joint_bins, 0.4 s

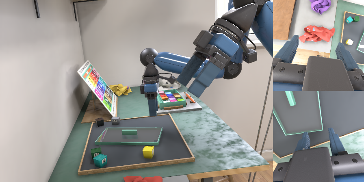R joints 15 4 105 0 -109 11, 442 -314 101, 0 -1 -100, -43 -90 1, 48. L joints -12 3 139 0 -103 0, 495 131 313, 63 -13 -77, -20 -98 0, 94. Torso joints 720. Camera 750 650 457, -24 -94 -25, -96 27 -10

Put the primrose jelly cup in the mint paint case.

80 145 107 128 133 190 130 128 128 128 128 128 128 255 128
